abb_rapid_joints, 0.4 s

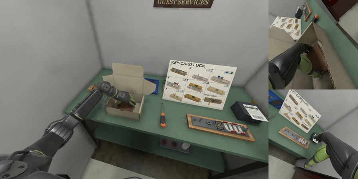R joints -1 80 44 112 85 -99 15, 363 -466 1199, 0 0 -100, 100 0 0, 96, tips 15 -12 123, 21 106 124, 4 106 125, -13 107 122, -28 104 102. L joints 33 32 -25 87 68 -75 -65, 532 194 889, 26 3 -97, -17 99 -1, 96, tips 14 13 123, 21 -108 123, 4 -106 125, -12 -101 122, -28 -102 104. Torso joints 476. Base. Head 14 42. Camera 103 20 1451, 72 19 -67, 25 -97 0
T_ROB_R: MoveAbsJ [-1.0,79.6,44.4,111.9,84.6,-98.5,14.7], vmax, fine, tool0;
T_ROB_R: g_MoveTo 96.0;
T_ROB_R: Set_thumb [15.0,-12.0,123.1];
T_ROB_R: Set_index [21.1,105.6,124.2];
T_ROB_R: Set_middle [4.0,106.3,125.3];
T_ROB_R: Set_ring [-12.5,106.7,121.6];
T_ROB_R: Set_little [-28.1,104.4,102.2];
T_ROB_L: MoveAbsJ [33.2,32.3,-25.3,87.4,67.7,-74.7,-64.7], vmax, fine, tool0;
T_ROB_L: g_MoveTo 96.0;
T_ROB_L: Set_thumb [14.1,12.7,122.6];
T_ROB_L: Set_index [21.4,-107.8,123.3];
T_ROB_L: Set_middle [4.4,-106.4,125.0];
T_ROB_L: Set_ring [-12.1,-101.1,121.8];
T_ROB_L: Set_little [-28.0,-102.1,103.5];
Set_torso [476.2];
Set_base [0.0,0.0,0.0];
Set_head [14.5,42.1];

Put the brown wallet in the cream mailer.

T_ROB_R: MoveAbsJ [-1.0,79.6,44.3,111.9,84.6,-98.4,14.7], vmax, fine, tool0;
T_ROB_R: Set_thumb [14.9,-12.0,123.1];
T_ROB_L: MoveAbsJ [31.9,31.7,-25.7,85.5,67.2,-72.7,-66.8], vmax, fine, tool0;
T_ROB_L: g_MoveTo 89.7;
T_ROB_L: Set_thumb [14.2,-7.5,126.7];
T_ROB_L: Set_index [20.2,-95.2,127.0];
T_ROB_L: Set_middle [4.0,-99.9,125.8];
T_ROB_L: Set_ring [-12.3,-100.3,122.3];
T_ROB_L: Set_little [-28.0,-102.2,103.6];
Set_base [0.0,0.2,0.0];
